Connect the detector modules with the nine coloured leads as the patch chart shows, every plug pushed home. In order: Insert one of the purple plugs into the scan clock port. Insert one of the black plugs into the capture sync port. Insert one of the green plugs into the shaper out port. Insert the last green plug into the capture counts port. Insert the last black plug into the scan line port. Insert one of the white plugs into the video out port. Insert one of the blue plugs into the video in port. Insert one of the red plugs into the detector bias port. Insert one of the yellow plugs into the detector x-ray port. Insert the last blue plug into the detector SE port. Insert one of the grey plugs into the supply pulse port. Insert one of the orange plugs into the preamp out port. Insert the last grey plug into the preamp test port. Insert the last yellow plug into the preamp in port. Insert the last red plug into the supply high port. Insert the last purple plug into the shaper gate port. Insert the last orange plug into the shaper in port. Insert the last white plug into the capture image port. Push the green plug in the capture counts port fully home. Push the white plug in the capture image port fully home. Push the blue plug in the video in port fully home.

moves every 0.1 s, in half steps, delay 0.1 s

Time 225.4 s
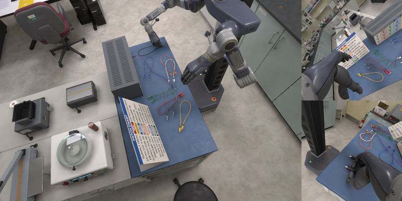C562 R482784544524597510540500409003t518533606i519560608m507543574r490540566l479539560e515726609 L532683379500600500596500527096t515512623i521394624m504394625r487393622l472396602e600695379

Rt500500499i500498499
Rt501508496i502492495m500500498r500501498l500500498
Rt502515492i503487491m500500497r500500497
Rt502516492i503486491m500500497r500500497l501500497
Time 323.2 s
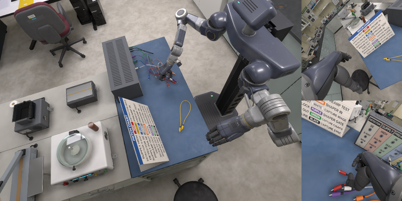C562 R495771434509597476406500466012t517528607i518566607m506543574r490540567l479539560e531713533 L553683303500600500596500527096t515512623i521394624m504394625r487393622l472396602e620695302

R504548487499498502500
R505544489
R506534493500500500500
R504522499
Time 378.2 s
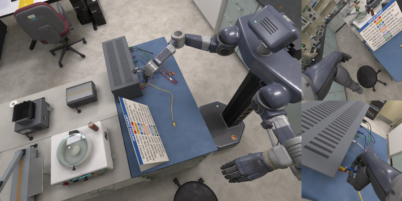C562 R456751422484596475476521595001t518535606i519556608m507545563r490543555l478542551e519704469 L562683270500600500596500527096t515512623i521394624m504394625r487393622l472396602e630695269

R487500496500500500500
R490500499
R492498500
R493498496
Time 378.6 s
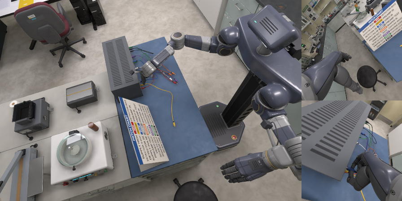C562 R453751421484596475476521595001t518535606i519556608m507545563r490543555l478542551e518704466 L562683270500600500596500527096t515512623i521394624m504394625r487393622l472396602e630695269

R493498496t502510496
R491498493t502511494i502489493
R490498493t503513493i503487492
R488500490t503515492i502485490
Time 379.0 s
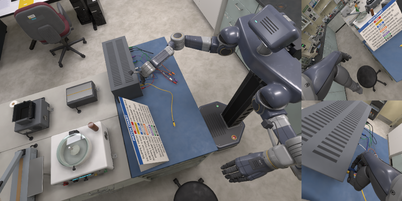C562 R452751420484596476476520595000t517535606i519556608m507545563r490543555l478542551e518704465 L563683270500600500596500527096t515512623i521394624m504394625r487393622l472396602e630695269

R489498489t504516491i501483488
R486498492t505517490i503482488
R486500492
R488500492t505517491
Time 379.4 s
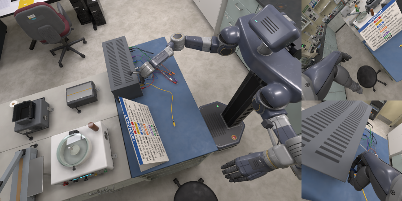C562 R450751420485596476477520595000t516536605i519556608m507545563r490543555l478542551e517704463 L563682270500600500596500527096t515512623i521394624m504394625r487393622l472396602e630695269

hold
hold
hold
R502498501
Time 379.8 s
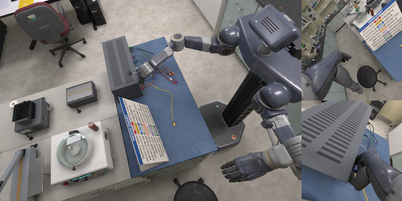C562 R450751419484596476477520595000t516536605i519556608m507545563r490543555l478542551e517704462 L562682270500600500596500527096t515512623i521394624m504394625r487393622l472396602e630695269

R510498507e505494518
R510500507
Rt503516491i503484489
Rt503514493i503486491
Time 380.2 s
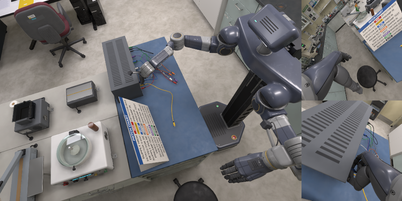C562 R450751420484596475476521595000t518536606i519556608m507545563r490543555l478542551e518703465 L562683269500600500596500527096t515512623i521394624m504394625r487393622l472396602e630695269

Rt503515492i503485490
Rt502512494i502488493
Rt501504498i501495498
Rt500499500i500501500
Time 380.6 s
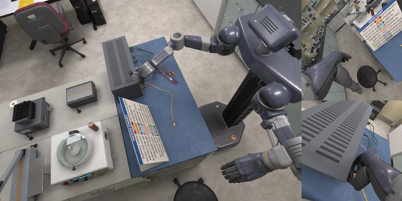C562 R451751420484596475475521595000t519535606i519556608m507545563r490543555l478542551e518703465 L562683269500600500596500527096t515512623i521394624m504394625r487393622l472396602e630695269

R505498504t499498500i499502499
Rt499497499i499503499
Rt499496499i499504499
Rt499493500i498508500m500499505r500498504l500498504
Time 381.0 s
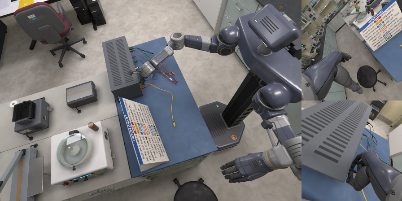C562 R451751420484596475476520595004t518533606i519558608m507545563r490543555l478542551e518703465 L562683270500600500596500527096t515512623i521394624m504394625r487393622l472396602e630695269

Rt499497501m500499506l500499503
Rm500500506r500498507l501498506
Ri500501500m500500506r500500504l501500503
Rm500500505r500500502l500500503
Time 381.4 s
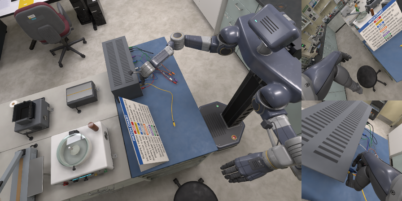C562 R451751420484596475476521595012t517528606i517566608m507544568r490541560l478540554e518703465 L562683270500600500596500527096t515512623i521394624m504394625r487393622l472396602e630695269

R507492504m500499504r500500502l500500502
R513482506
R521470512500498500500r500500502
R529464523502494501500r500500502l501500501
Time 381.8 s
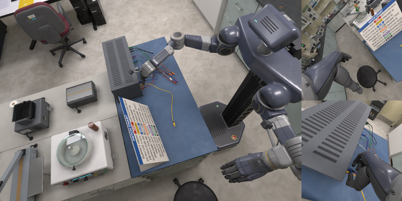C562 R452750420484596475476521595011t517528607i517566608m507543574r490541564l478540558e518703466 L562683270500600500596500527096t515512623i521394624m504394625r487393622l472396602e630695269

R532472542505484504500
R532490563507472504500e534496578
R532520580510460507500r500499501l500500501e549506593
R531546588512454510500e565520601
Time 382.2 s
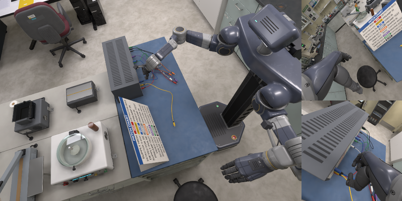C562 R459744429485596477464516592011t517528607i517566608m507543574r490541565l479540559e523701478 L562683269500600500596500527096t515512623i521394624m504394625r487393622l472396602e630695269

R531566588509454511500e578536599
R529576581509456511500e585540588
R528576570507462510500e584540571
R524568561504470507500e576534555
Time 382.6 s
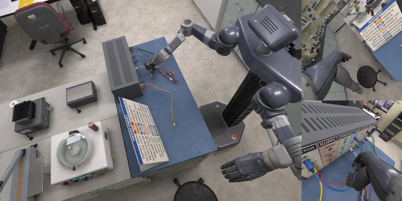C562 R465758448485597480434505575011t517528607i517566608m507543574r490540566l478539560e540707500 L562682270500600500596500527096t515512623i521394624m504394625r487393622l472396602e630695269

R519550545503480505500e555524534
R511530528501490504500e532514517
R505512512
R503502505
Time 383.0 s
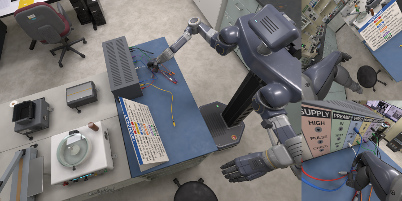C562 R469769458484597480422500563011t517528607i517566608m507543574r490540566l478539560e552713508 L562682270500600500596500527096t515512623i521394624m504394625r487393622l472396602e630695269

hold
hold
R496510493500500500500
R488522482500498500500
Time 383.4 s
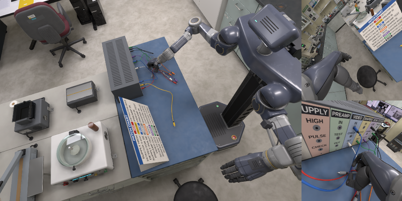C562 R469770458484596480422500563011t517528607i517566608m507543574r490540566l478539560e553713509 L562683270500600500596500527096t515512623i521394624m504394625r487393622l472396602e630695269

R483534472500494500500
R482538470502494501500
R488536478502496501500
R493530488500498500500e487512488
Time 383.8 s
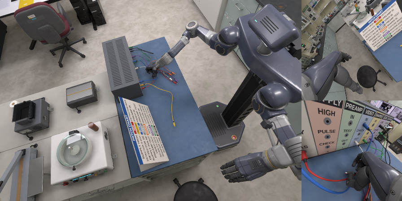C562 R465778452485597480420500560011t517528607i517566608m507543574r490540566l478539560e548717505 L562683270500600500596500527096t515512623i521394624m504394625r487393622l472396602e630695269

R497526495
R502522501
R503516503
R505508505
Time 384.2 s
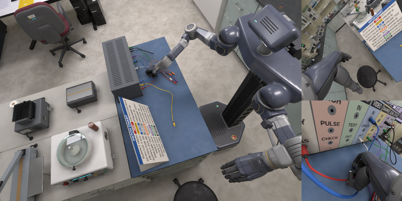C562 R464783451485597480420500560011t517528607i517566608m507543574r490540566l478539560e547720503 L562683270500600500596500527096t515512623i521394624m504394625r487393622l472396602e630695269

R507504512
R510504517
R509504519
R508504517r501500500
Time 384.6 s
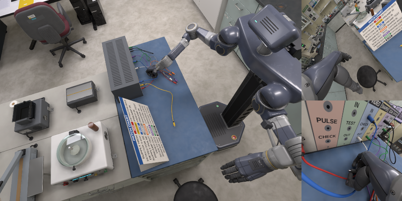C562 R465784453485597479420500559011t519528606i517566608m507543574r490540566l478539560e549721504 L562683270500600500596500527096t515512623i521394624m504394625r487393622l472396602e630695269

R507504512
hold
Rt497500500
Rt497504500i500496500
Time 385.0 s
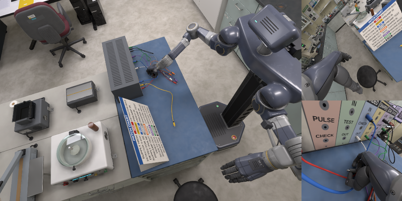C562 R465784454485597479420500560011t519528606i518566608m507543574r491540566l479540560e550721505 L562683270500600500596500527096t515512623i521394624m504394625r487393622l472396602e630695269

Rt498505500i500495500r499500500
hold
Ri500495500
Ri500495500
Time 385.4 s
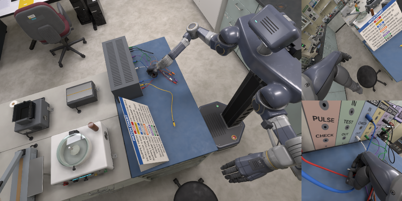C562 R466784454485597479420500560005t519532606i518561608m507543574r490540566l479540560e550721505 L562683270500600500596500527096t515512623i521394624m504394625r487393622l472396602e630695269

Rt498502500i501495500
Rt498499500i500499500
Rt499507496i501493496m500500499r500500498l500500499
Rt500514493i503487492m500500497r500500497l501500497
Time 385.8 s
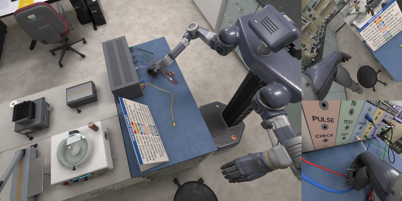C562 R466784455485597479420500560004t519532607i518558608m507543574r490540566l478540560e550721505 L562683270500600500596500527096t515512623i521394624m504394625r487393622l472396602e630695269

Rt501519490i504483489
Rm500500497r500500497
Rt500518490m500500497r500500497l501500498
Rm500500497l501500498
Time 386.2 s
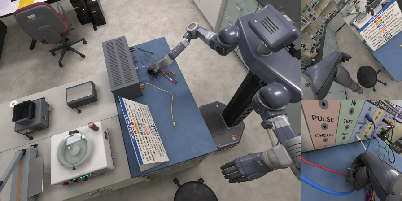C562 R466784455485597479420500560000t520535606i519556607m507543570r490540563l479540557e550721505 L562683270500600500596500527096t515512623i521394624m504394625r487393622l472396602e630695269

Ri504484490m500500497r500500497l500500498
Rm500500497l500500498
hold
Rt500518490m500500497r500501497l500501498
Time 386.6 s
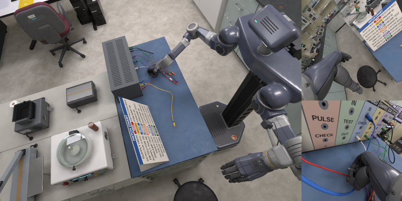C562 R466784455485597479420500559000t520535606i519556607m507543566r490540560l479540554e550721505 L562683270500600500596500527096t515512623i521394624m504394625r487393622l472396602e630695269

R501500502
R494498498
R487498494i504483490m500501498r500501498l500501498
R482498489t499515491i503485491e480494488
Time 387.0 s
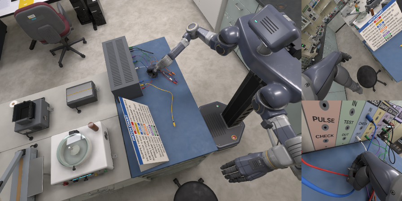C562 R465784454485597479420500560000t520535606i519556607m507543564r490541558l478541552e550721504 L562683270500600500596500527096t515512623i521394624m504394625r487393622l472396602e630695269

R481498486t499511494i502489494
R483502487t499508496i502491496m500501499r500501499l500501499
R488502490i501492496m500501500
R495502496t500505498i499496497m500500503r500500502l500499501
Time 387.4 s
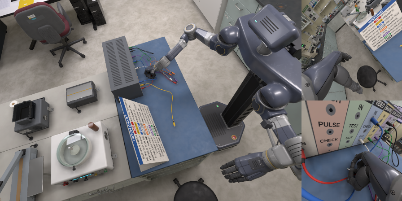C562 R461784452485597480420500560001t518534606i521556608m507545562r490542556l478542551e545720502 L562683270500600500596500527096t515512623i521394624m504394625r487393622l472396602e630695269

Rt499499499i498503499m500499506r500499506l501497504
Rt499495501i498507500m500498509r500498510l501498506
Ri499508500m500499509
Rt500495501i499506500r499500505l500500502
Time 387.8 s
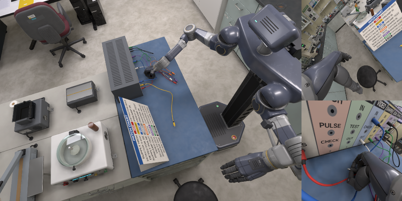C562 R460784451485597479420500560004t517533606i518561607m507543570r491540563l479540555e545721501 L562683270500600500596500527096t515512623i521394624m504394625r487393622l472396602e630695269

Ri499504500r499501503l500500502
Rt500496501i499500500r500500501
Rl500499503
Rt500501500i500498499r500500499
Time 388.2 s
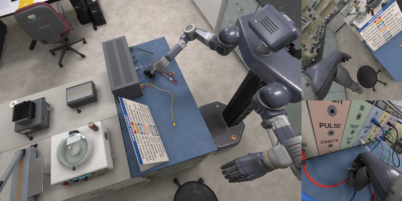C562 R460784451485597479420500560009t517530606i517565608m507543574r490540567l478540558e545721501 L562683270500600500596500527096t515512623i521394624m504394625r487393622l472396602e630695269

Rt501505499i501495498m500500497r500500497l501500499
Rt501507498i501493497
Rt500499501i500501501m500500499r500500499l501500500
Rm499500502r500500502l500500502
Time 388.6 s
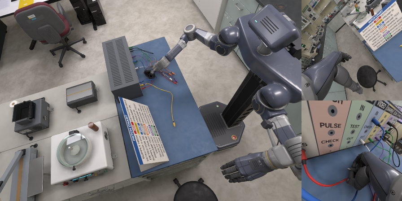C562 R460784451485597479420500560003t518534605i518560605m507543571r490540564l479539558e545721501 L562683270500600500596500527096t515512623i521394624m504394625r487393622l472396602e630695269

Rt499495502
Rt499495502m500500502
hold
Rt499496502
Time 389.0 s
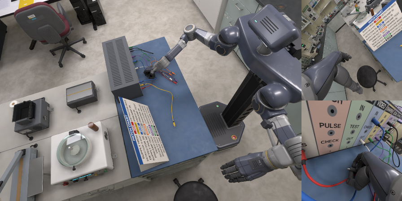C562 R460784451485597479420500560008t518531606i518564608m506543574r490540566l479539560e545721501 L562683270500600500596500527096t515512623i521394624m504394625r487393622l472396602e630695269

hold
Rt500496502
hold
hold
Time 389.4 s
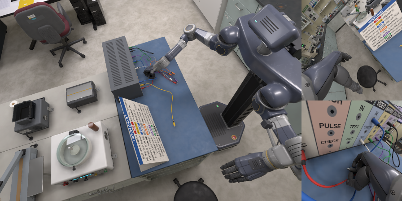C562 R460784451485597479420500560009t517530606i518564608m506543574r490540566l479539560e545721501 L562683270500600500596500527096t515512623i521394624m504394625r487393622l472396602e630695269

Rr500500499
hold
R504504501
R505504505
R506504510t499498501
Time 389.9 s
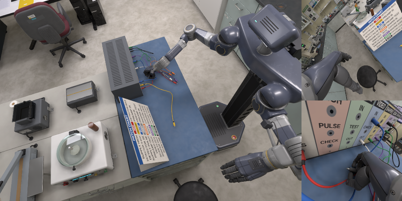C562 R460784452485597479420500560010t518529607i518564608m507543574r490540566l479539560e545721501 L562683270500600500596500527096t515512623i521394624m504394625r487393622l472396602e630695269

R507504512
R505504512
hold
R503504505t498500500
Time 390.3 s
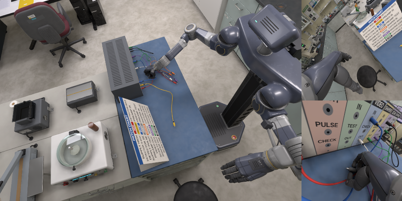C562 R460784453485597479420500559011t519528607i518564608m507543574r490540566l479539560e546721502 L562683270500600500596500527096t515512623i521394624m504394625r487393622l472396602e630695269

Rt498504500i500495500
Rt498505500r500500501
Rt499505500i500495500
Ri500495500
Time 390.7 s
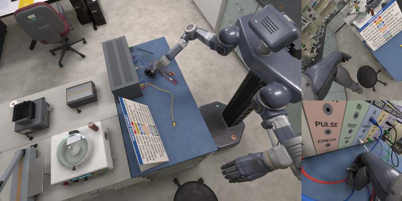C562 R461784453485597479420500559006t518531607i518560608m507543574r490540566l479539560e546721502 L562683270500600500596500527096t515512623i521394624m504394625r487393622l472396602e630695269

Ri501495500
Ri500499500
Rt500506497i501493496m500500499r500501498l500500499
Rt501514493i503487492m500500497r500500497l500500497
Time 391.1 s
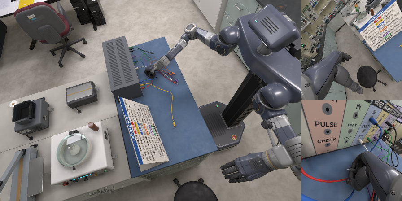C562 R461784453485597479420500560003t518532607i518557608m507543574r490540566l479539560e546721502 L562683270500600500596500527096t515512623i521394624m504394625r487393622l472396602e630695269

Rt502519490i504482489r500500497l501500497
Rm500500497r500500497
Rm500500497r500500497l501501498
Rt501518490m500500497r500500497l501500498
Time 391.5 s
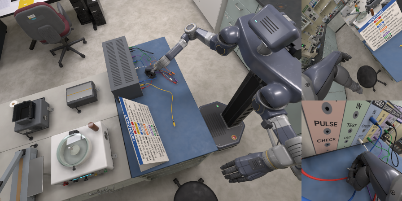C562 R461784453485597479420500560000t519534606i519555607m507543570r490540563l479539557e546721502 L562683270500600500596500527096t515512623i521394624m504394625r487393622l472396602e630695269

Ri504484490m500500497r500500497l500500498
Rt501518490m500500497r500500497l500500498
hold
R500502500i504483489m500500497r500501497l500501498
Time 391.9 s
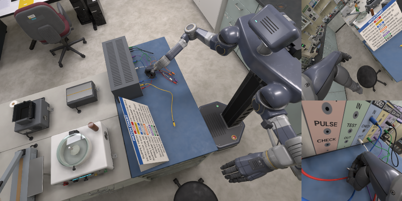C562 R461784453485597479420500560000t519534606i519555607m507543566r491540559l479540554e546721502 L562683270500600500596500527096t515512623i521394624m504394625r487393622l472396602e630695269

R495498496
R490498491
R489500488i504484490m500501499r499501499l500501499
R493502490t501516491i503486491
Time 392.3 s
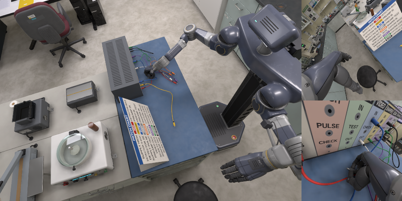C562 R459784452485597479420500560000t519534606i519555607m507543564r491541557l479541552e545721501 L562683270500600500596500527096t515512623i521394624m504394625r487393622l472396602e630695269

R497502495t500509495i502493495m500500503r500500502l500500502
Rt499499499i499505499m500500508r500499506l500499504
Rt499494501i498510500m500500509l501498506
Rt499493502i498510501
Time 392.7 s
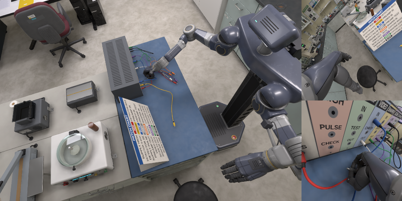C562 R458784451485597479420500560002t518534605i519558607m507543569r490541560l478541555e544721500 L562683270500600500596500527096t515512623i521394624m504394625r487393622l472396602e630695269

Rt499493502i499507501m499500503r500500502l500499504
Rt499494502i499504501m499500502r500500502l500500502
Rt499495501r500500502
R502500501m500500501r500500502
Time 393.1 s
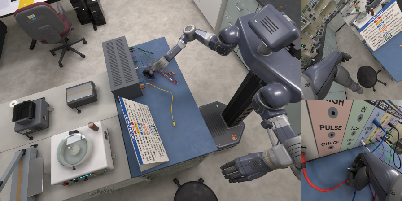C562 R458784451485597479420500560012t517528606i517567608m506543574r490540564l478539559e544721500 L562683270500600500596500527096t515512623i521394624m504394625r487393622l472396602e630695269

R502494501t500499500i500499499
R504484501t501504499i501496498m500500498r500500499l500500499e499486504
R505472505t501508498i501492497m500500497r500500497l501500497e498478506
R507462510t500501501i500500501m500500501r500500501l500500501
